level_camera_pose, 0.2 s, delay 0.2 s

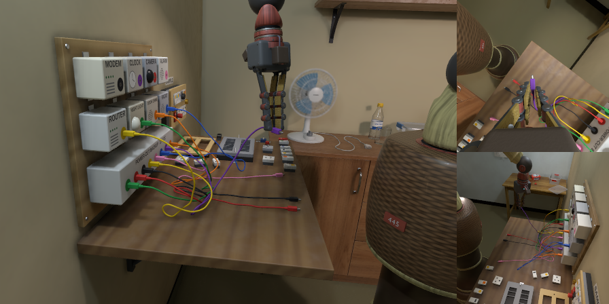R 108 149 695, 11 98 -16, -84 0 -55, 11. Base. Camera 405, 1 31 95, 100 -4 0
R527537424511598484416500445011 B500500500

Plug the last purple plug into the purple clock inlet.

R513523428498598481401500510000
